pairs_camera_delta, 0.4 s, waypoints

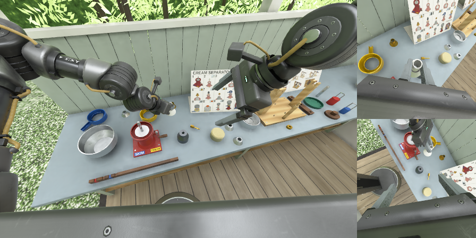R 119 -45 350, -42 32 85, 6 -92 38, 110. L -41 -64 577, 43 0 90, 80 47 -37, 22. Base. Camera 1450, 0 -62 -78

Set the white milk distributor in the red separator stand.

R: position x=+0 y=+0 z=+0 rotation rx=+0.1 ry=+0.0 rz=+0.0 | L: position x=-135 y=+73 z=-70 rotation rx=-0.1 ry=+7.7 rz=+9.7 grip=-22 | base forward=+0 left=+0 turn_left=+0.0
